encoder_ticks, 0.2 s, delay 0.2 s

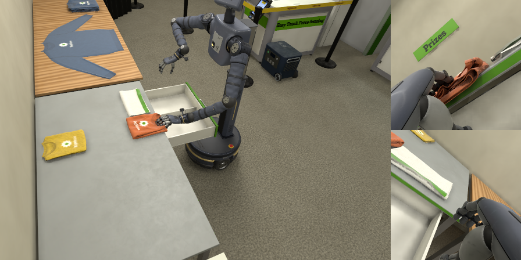R joints 57 58 -100 137 -3 -79 96, 423 -183 918, 25 -1 -97, 97 0 25, 65, tips 15 7 125, 21 87 125, 4 87 125, -13 87 122, -28 89 109. L joints 25 33 -70 65 -86 -54 143, 609 238 777, 83 -1 -56, -56 0 -83, 76, tips 15 -4 124, 21 -94 125, 4 -96 125, -13 -94 121, -28 -93 108. Torso joints 760. Base. Camera 1016 1498 2026, -34 -63 -69, -91 40 8
2700,2709,912,3604,2018,1151,3137,65,15,7,125,21,87,125,4,87,125,-13,87,122,-28,89,109,2327,2423,1250,2788,1074,1438,3680,76,15,-4,124,21,-94,125,4,-96,125,-13,-94,121,-28,-93,108,760,0,0,2048

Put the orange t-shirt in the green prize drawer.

2700,2709,913,3604,2019,1150,3136,65,15,7,124,21,86,125,4,86,125,-13,87,122,-27,88,109,2316,2419,1243,2778,1042,1397,3705,63,15,-10,125,21,-87,125,4,-86,125,-13,-87,122,-28,-86,110,760,0,0,2048
